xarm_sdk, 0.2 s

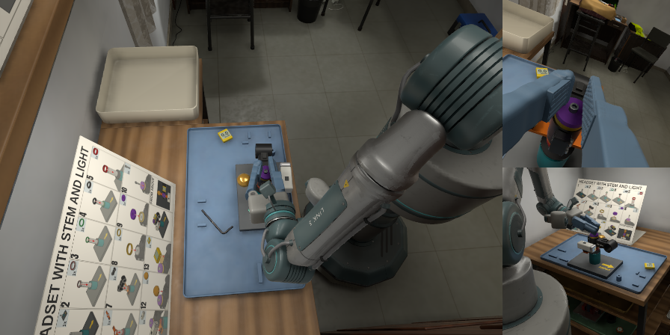R 479 214 175, 30 -92 -26, -94 -33 6, 15. Camera 464 571 801, 8 -48 -88, -98 -22 3
arm.set_servo_cartesian([479.0, 214.5, 175.2, 167.6, -74.4, -58.9])
arm.set_gripper_position(138)

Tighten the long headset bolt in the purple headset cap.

arm.set_servo_cartesian([480.9, 213.4, 175.9, 168.4, -74.5, -48.1])
